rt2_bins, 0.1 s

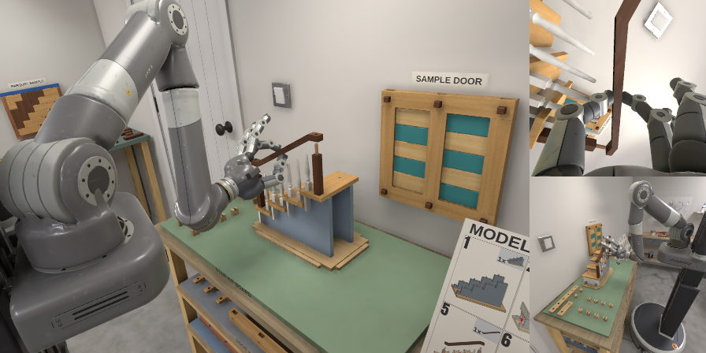R 547 219 310, 95 27 15, -26 45 86, 6, tips 0 -16 175, 30 95 176, 0 13 177, -30 94 176. Base. Camera 93 -557 647, 43 81 -41, 86 -50 -11

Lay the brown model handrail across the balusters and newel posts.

0 128 128 126 128 128 126 255 128 128 128 128 128 128 128 128 128 128 128 128 128 128 128
